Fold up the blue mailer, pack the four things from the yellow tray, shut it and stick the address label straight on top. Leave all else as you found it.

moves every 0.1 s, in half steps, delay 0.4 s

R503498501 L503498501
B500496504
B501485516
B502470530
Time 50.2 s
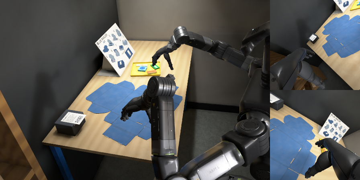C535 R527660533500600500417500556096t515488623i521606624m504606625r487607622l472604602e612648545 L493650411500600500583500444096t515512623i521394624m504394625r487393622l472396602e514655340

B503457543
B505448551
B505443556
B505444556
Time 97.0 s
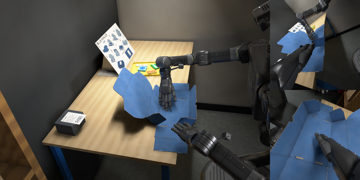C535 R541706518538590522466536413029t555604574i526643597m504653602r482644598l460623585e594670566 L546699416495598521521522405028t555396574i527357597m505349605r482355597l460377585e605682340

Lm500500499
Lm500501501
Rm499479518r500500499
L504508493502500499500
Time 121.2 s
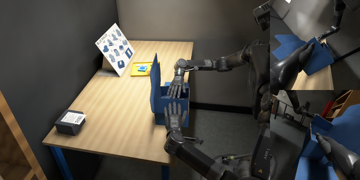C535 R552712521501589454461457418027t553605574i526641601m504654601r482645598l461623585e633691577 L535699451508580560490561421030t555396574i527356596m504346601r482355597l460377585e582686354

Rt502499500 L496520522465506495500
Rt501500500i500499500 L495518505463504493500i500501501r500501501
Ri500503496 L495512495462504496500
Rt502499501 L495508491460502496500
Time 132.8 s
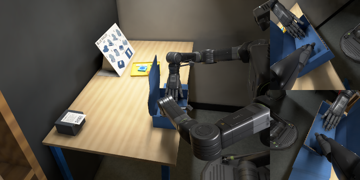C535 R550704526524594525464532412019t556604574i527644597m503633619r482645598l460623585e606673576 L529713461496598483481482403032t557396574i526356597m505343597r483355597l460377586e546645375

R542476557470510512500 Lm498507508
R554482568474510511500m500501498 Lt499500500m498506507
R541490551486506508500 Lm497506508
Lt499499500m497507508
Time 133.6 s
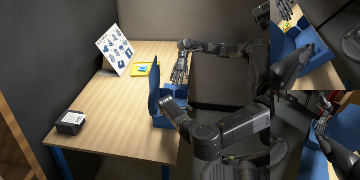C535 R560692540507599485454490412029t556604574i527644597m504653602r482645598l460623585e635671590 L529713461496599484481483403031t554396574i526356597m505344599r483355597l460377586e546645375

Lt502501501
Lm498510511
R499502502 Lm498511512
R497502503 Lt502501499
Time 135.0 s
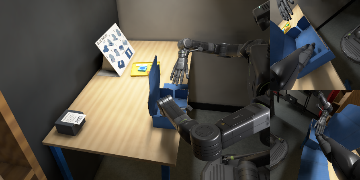C535 R560692541507599485454490412029t556604574i527644597m504653602r482645598l460623585e635671590 L529713462496599485480484403031t557397574i526356597m505346601r483355597l460377586e546646374

hold
Lt497499500m497514513
Lt497499501m497514514
Lt497499501
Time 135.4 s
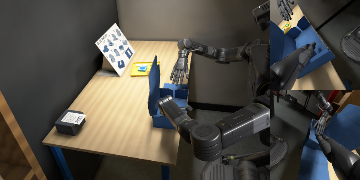C535 R560692541507598484454489412029t556604574i527644597m504653602r482645598l460623585e633680585 L529713462496599485480484403032t559398574i526356597m505346601r483355597l460377586e546646374

Lt497499500
R512502507501502502500e519506501 L504522493
R550506526499510511500 L508522492
R582510542498514517500e644472534 L512522491t501500500m498515514
R586510543498514517500 L516520490t501500500
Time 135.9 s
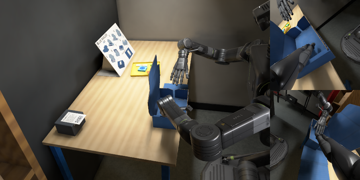C535 R560692541508599485454490412029t556604574i527644597m504653602r482645598l460623585e632680584 L529713462496599485480484403030t555396575i526356597m504346601r483355597l460377586e546646374

R571510533499512513500e619474505 L516522490t502501500m500515514
R562514529497510511500e597522474 L512522491m502515514
R566528536495514512500e596562443 L513522488m505515514
R575546546492518510500e599572422 L515522488m507515515
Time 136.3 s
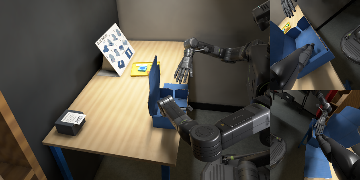C535 R569693546500599484449486415029t556604574i527644597m504653602r482645598l460623585e649679588 L529713462496599485480485403029t553395574i526356597m502346601r483355597l460377586e546646374

R573568547490518509500 L515520488t501500500m508515515
R562586537488514508500 Lm510515515
R553600519488514508500 Lm512516516
R546606500489516507500 Lm513516516
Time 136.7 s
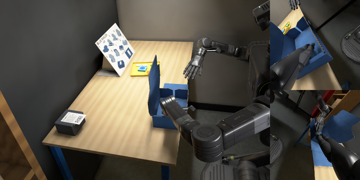C535 R583696553487598482444478420029t556604574i527644597m504653602r482645598l460623585e671681583 L531713461495599485482485403030t554396574i526356597m497346601r483355597l460377586e547646373

R536602472493516504500 Lm514516516
R526592450495514503500 Lm515517516
R514556459 Lm516517516
R505520482 Lm517518517
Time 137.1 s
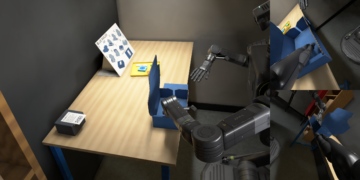C535 R595710561479595477438469428029t556604574i527644597m504653602r482645598l460623585e688694564 L532713461495599485483484403030t555396574i526356597m495346600r482355597l460377586e547645372

Lm515518516
R498500501 Lm514518516
hold
R488506501 Lm514518516
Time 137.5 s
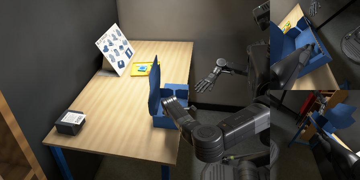C535 R602731553472592474432462437029t556604574i527644597m504653602r482645598l460623585e696700547 L532713461495599485483484403030t555396574i526356597m498346601r483355597l460377586e547645372

R466518505 Lm514519516
R448520508
R439504510 Lm507519516
R449480510 Lm504518516
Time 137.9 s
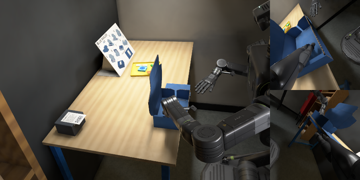C535 R602731553472593474432462437029t556604574i527644597m504653602r482645598l460623585e697700547 L532713461495599485483484403030t555396574i526356597m502346601r483355597l460377586e547645372

R471454506 Lm502518516
R480440495499498502500 Lm500518516
R463442485494494508500 Lm499517516
R443452474489486511500r501497503 Lm499517516
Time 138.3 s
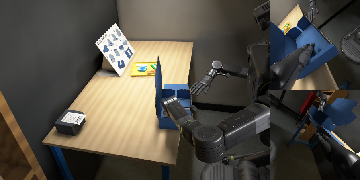C535 R594734555472593474432462437029t556604574i527644597m504653602r482645598l460623585e689703551 L533713461496599485482484403029t555396574i527356597m514347602r483355597l460377586e547645372

R434466462487480512500m499502498r500500499 Lm498517516
R432474456486474510500 Lm497517516
R430480463486470510500i498500500m500503497 Lm497517515
R425486468486468510500m501504496 Lm497516515
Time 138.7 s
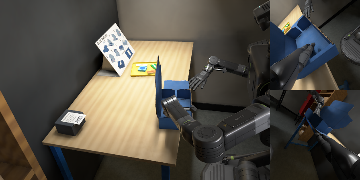C535 R587724554471592472434460436028t556604574i527644597m505651604r482645598l460622585e684703557 L533712461496599485482485403029t555396574i527356597m513347602r483355597l460377586e547645372

R423492467482468509500m502505495 Lm497516514
R425488466480472510500i495498502m502504495 Lm498515514
R432472471479476508500i494498502m503502497 L504524491t501500500m500515513
R448460468485480506500i498500500m502502497
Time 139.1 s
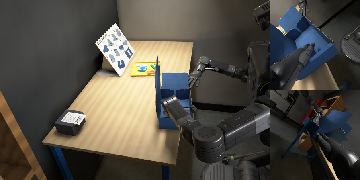C535 R574718546470586458450448430028t556604574i531644595m503651605r482645597l460622585e668705562 L533712461496599485481485403029t555396574i527356597m509348603r483355597l460377586e547645372

R460454459493486504500m501506493
R466456443500492500500i500501500m499511489 Lt501501500m503513511
R469466425m498517483 Lt500501500m504509509
R473478414504496499500m497522479 Lt499500500m505508508
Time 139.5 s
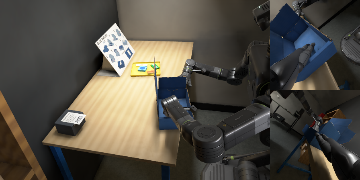C535 R559714540475577441470436430027t556604574i527642597m505650605r482645597l460622585e646706563 L533712461495599486482485403029t556396574i527356597m503348603r483355597l460377586e547645372

R474488410i501501499m496526475 Lm506507507
R479498423i501501498m498510486 Lm506509508
R481504430i501500500m499499501 Lm505508508
R485504444m500495507
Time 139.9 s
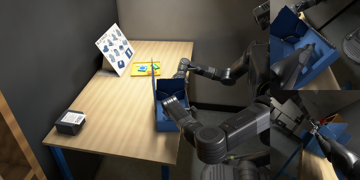C535 R553706532477573436475432431020t556604574i526644597m508634618r482645597l460622585e637706561 L532711460495599489483488402028t556397574i527356597m500352607r483355597l460377586e549645370

R492504471i500499501m501494509 Lm505508508
Rm501496505 Lm505508508
Ri500499501m500498503 Lm505508508
Ri500500499
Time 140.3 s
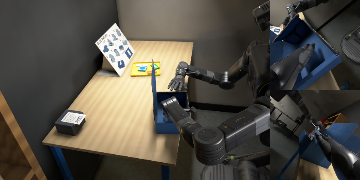C535 R548705516479574436476432430033t556604574i527645595m504661592r482645597l460622585e633709555 L532712460495599487482486403029t555396574i526356597m503349604r483355597l460377586e548646371

R498500501i500499500 Lm505507507
R482500488502486499500i500500499 L508524498
R466500472506472500500i500500498 L507526496m505507508
R467500478515472494500i500501496 L507528494m506507508
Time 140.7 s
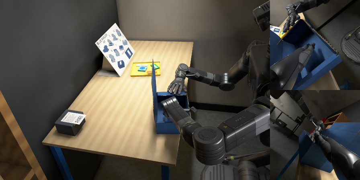C535 R547705510479574436476433430029t556604574i527643597m505654601r482645597l460622585e632710553 L532712460495599486482486403029t555396574i526356597m504348603r483355597l460377586e548646371

R481500497524482489500i500502495 L508528492
R493498514532492487500i500502495 L511526493
R501498520536496488500i500501499 L511524495m504512513
R501498520539498490500l499499501
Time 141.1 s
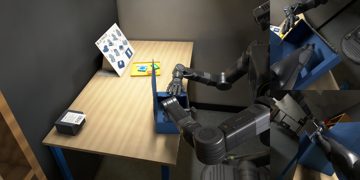C535 R544705508485575436483434427028t556604574i527642599m504654602r482645597l460622585e624708553 L532713460495599486482486403030t555396574i526356597m504346601r483355597l460377586e548646371

R501500518536498488500 L509524495m504514514
R502502516535498484500i500499502l499498502
R502502514535498482500 Li501501501m504515515
R501504512535498484500i500500501l499498503 Lm504514515
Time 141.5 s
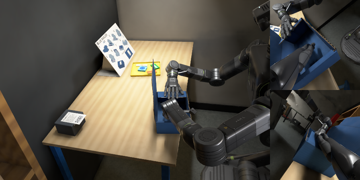C535 R542705509497588452486452413030t556604574i527644594m504654602r482645597l461624584e615701557 L532714459495599486482486403032t555396574i526356596m505343597r483355597l460377586e548646370

R501504512536498486500 Lr500501501
R502508514537500492500 Lm504514515
R501510518538500496500l499497503e483472513 Li501501502m504515516
R502506522539500500500l499496504e483462521 Lm504516517
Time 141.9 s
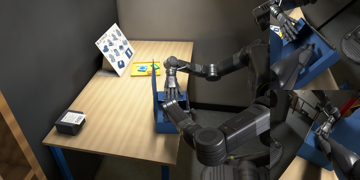C535 R543706513506597476484478404029t556604574i527643596m504654602r482645597l461623584e609694561 L532714459496599487482486403032t555396574i526356596m505343597r483355597l460377586e548646370

R500496523537498500500l499497503e480452526
R498486523537496500500l499499500e474440526 Lm504518518r499501502
R497478521537494500500e469432523 Lm504519519
R497474519537494500500e468428519
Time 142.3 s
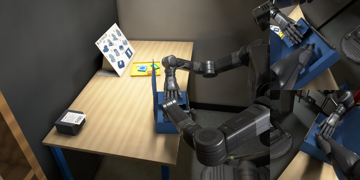C535 R543708517513599503484505401029t556604574i527644597m504654602r482645597l460623585e604688562 L532714459496599487482486403032t555396574i527356596m505343597r483355597l460377586e548646370

R500474515537496500500l499498502e468428513 Lm503519519r500502502
R501472512538498502500r500499501l499499501e469426506 Lm503520520r500503503
R501472510538498502500l499499501e469424500 Li500501500m503521520r500502502
R500472506537498500500r500499502l500499502e467424492 Li500501500m503522521r500500499
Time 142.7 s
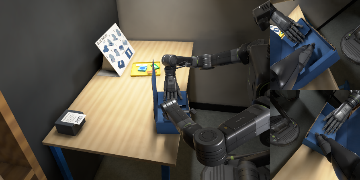C535 R543705522511594531488532406029t556604574i527644597m504654602r482645597l460623584e599676568 L532714459496599487482486403032t555396574i527356597m505343597r482355598l460377586e548646370

R501474504537498498500m500497503r500499502l501500501e464426483 Li500500499m503523521r500500499
R501474502539498498500m500497503r500498503e462426473 Li501500498m504523521
R500476500538498496500m500498502r500499502e464430466 Li501499497m504524521r500499499
R499476504536500496500m500499500r500498502e467434463 Li501499496
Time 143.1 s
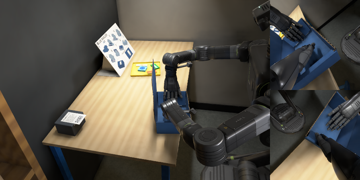C535 R542700525509582556490557418030t556604574i527644596m504654602r482646596l459623585e593661569 L532714459495599487482486403031t555396574i527357598m504344599r482356599l460377586e548646370

R500478508534500497500r501497503e474444466 Li501498495m504524521
R502478516528502497500r500498502e483456474 Li501498495m504525522
R502478524522502498500r500494507e492466486 Li500499499m504526523
R503478528516502498500m500495506r499497503e498470494 Lm504527524
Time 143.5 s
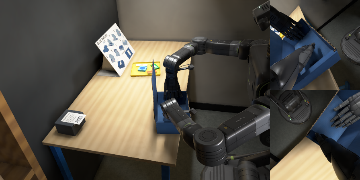C535 R542694526509563577492577437030t556604574i527644597m504654602r482645597l460623586e585646564 L532714459496599487482487403030t555396574i527358599m504345600r482356598l460377586e548646370

R503480528514502498500m499494507r499493507e498470494 Li499501502m504527525
R503482526512504499500m499493508r498495504e502476499 Li499501502m504528526
R504486522512504499500i499497504m499493509r498492507e501476498 Lm503529526r501501502
R503500520i499497504m500492510r498495503e498478492 Lm503531527
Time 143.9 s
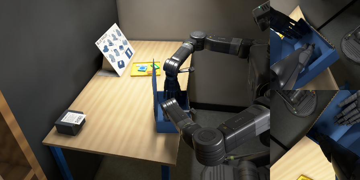C535 R542689527510549587494587451032t556604574i527646594m505657597r483647595l460623586e581636558 L532714459496599487482486403032t555396574i527356594m504343597r482355597l460377586e548646371

R502516516r499494505e498482492 Li500501502
R502528516m500490512r499493506e495488489 Lm503531527
R502536516m499490512e492500488
R501532518512502499500i500496504m499491510r499495506 Lm503531526
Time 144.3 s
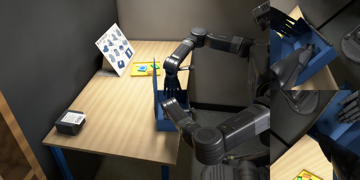C535 R542685529510544589495590456033t556604574i527646594m504658596r483648594l460623586e581630558 L532714460496599486481486403033t555396574i527356595m505341595r482354596l460377586e548646371

Rm499491511 Li501500500
Ri500496504m499490511 Lm503531526
Ri499494505m499489512r499495506 Lm503532526
Ri499494506m498488513
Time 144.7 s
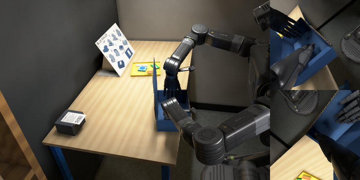C535 R542688529510546588494589454032t556604574i527645595m505657597r482645595l460623586e581627557 L533714460495599486481486403032t555396574i526356596m505342597r482355597l460377586e548646371

Rr499498503
Ri499494507m498488513r499498503
R504512524i499495506m498487514r499497504
R508510529m498486514r500496505 Lm502531526r500501500
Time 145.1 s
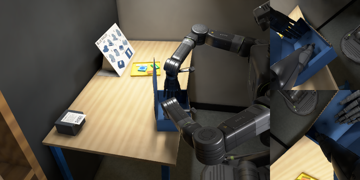C535 R542689529509547588494588453031t556604574i527644595m505656598r482645596l460623586e581627557 L533714460495599486481486403032t555396574i527356596m505343597r482355597l460377586e548646371

R509508533517506495500r500494507 Li500501500
R510504537m499485515r501494507
R510500537m500484516 Li500502501r500501501
R509496535i501494507r502493508 Lt502500500i500502502m502532526r500501500
R507492527i501494507m500485515l500501499 Li500500501
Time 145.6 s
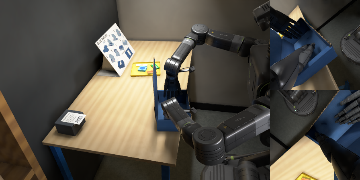C535 R543689529509548588494588453031t556604574i526644596m504656599r481646596l460623586e582627558 L533714460495599486481486403032t555396574i527356596m505343597r482355597l460377586e548646371

R506488521i501496505r502495506 Lt499499500r500499500
R503490520m501486513l500499500 Li500501502m502531526r500500501
R503502518l500500499 Lt499500500m501531526r500500501
R504518515i500496505r501496505l500499500 Lt499500500i500501501m501531525
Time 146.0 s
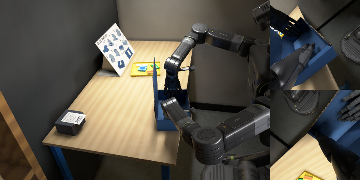C535 R544688533511545588494589455029t556604574i526643597m503653602r481645597l460623585e583626560 L533714460496599486481486403032t557397574i527357597m505343597r483356597l460377586e548646371

R504526514i500495505 Li500500499
R502528516i500494506r500495505l500500501 Lt501500500i499500500m500531525
Ri500494506m500488511r500496504 Lt501500500
Ri500497503 Lt501500500i500500501
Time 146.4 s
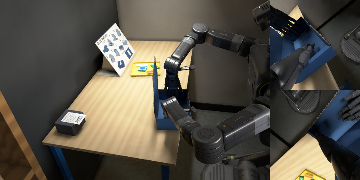C535 R544687533511544589494590456029t556604574i527643597m504653603r483645598l460623584e583626560 L533713460496599486481485403031t555396574i527357597m506344598r482355597l460377586e547646372

Ri499497502r499496503 Lt501501500i501500500
Rm500490509 Lt500501500
Ri499499501m499491509r499497502 Lt501501500i500504504
Rr499498502 Lt500499500i500499498m500530525
